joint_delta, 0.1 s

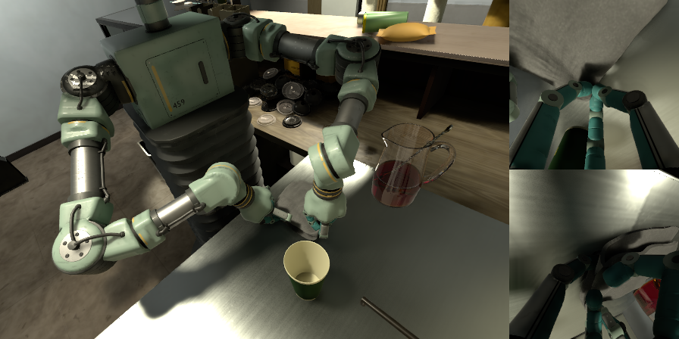R joints 60 29 -84 118 -142 77 165, 401 22 925, 9 48 -87, 15 86 49, 10, tips 0 0 146, 17 10 109, -17 10 108. L joints 86 19 -103 85 -116 91 114, 518 72 948, -6 -2 -100, 26 97 -3, 0, tips 0 5 146, 9 -6 148, -8 -1 147. Torso joints 465. Camera 769 -218 1519, -65 35 -68, 59 79 -15

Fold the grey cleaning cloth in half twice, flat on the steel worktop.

R498499497496499500499507t500489506i500500500m500500500 L495498499491499496496538t500474482i465520470m534516470
